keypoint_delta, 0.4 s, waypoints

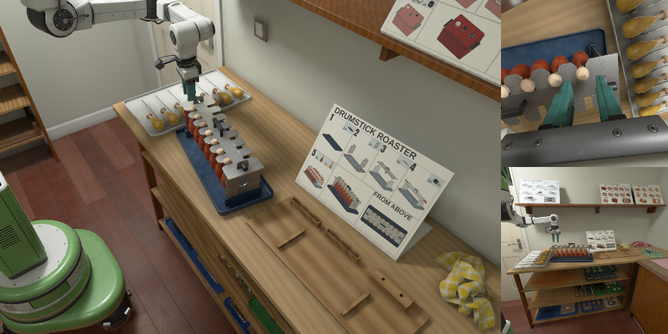R -213 783 1208, -2 100 6, -43 -7 90, 33. Base. Camera 1905, 0 68 73, 100 0 0

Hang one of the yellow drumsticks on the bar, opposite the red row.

R500497501500500498500501498 B500500500
